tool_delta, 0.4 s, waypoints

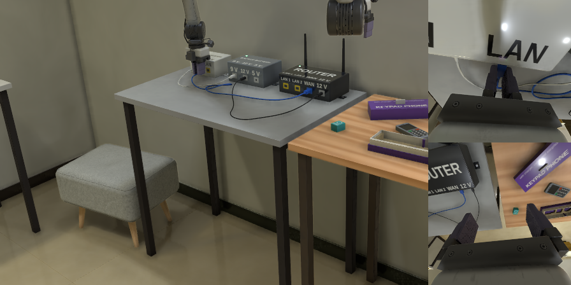R 419 473 1878, 0 100 0, 73 0 -68, 94. L -122 700 2332, -1 100 -2, 72 -1 -70, 13. Base. Camera 741, -3 40 91, 100 8 0

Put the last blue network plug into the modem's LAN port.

R500500500 L503500500500500500487 B500500500
